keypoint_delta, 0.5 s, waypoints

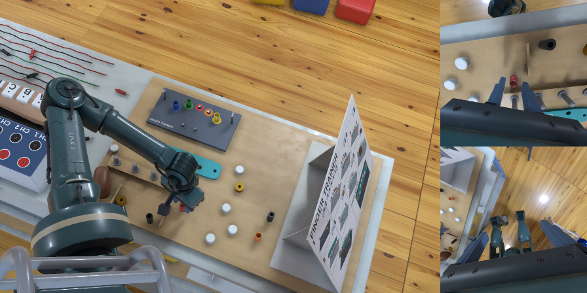R 173 890 64, 0 100 0, 31 0 -95, 110. L -24 1166 489, 1 100 0, -74 1 67, 34. Base. Camera 1217, 6 87 50, 100 -7 0

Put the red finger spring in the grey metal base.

L500513500500500500500499500 B500500500
